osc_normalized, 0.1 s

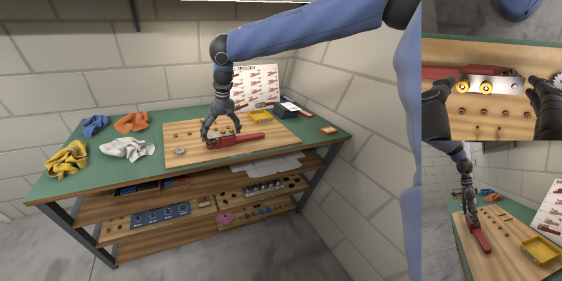R 757 -135 85, 1 0 -100, -16 99 0, 152, tips 0 -88 177, 15 86 178, -15 86 178. Camera 143 -15 512, 79 -9 -60, -12 -99 0

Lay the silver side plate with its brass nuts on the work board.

[0.000, 0.000, 0.000, 0.000, 0.000, 0.000, -0.88, 0.000, 0.016, 0.000, 0.000, -0.017, 0.000, 0.000, -0.017, 0.000]
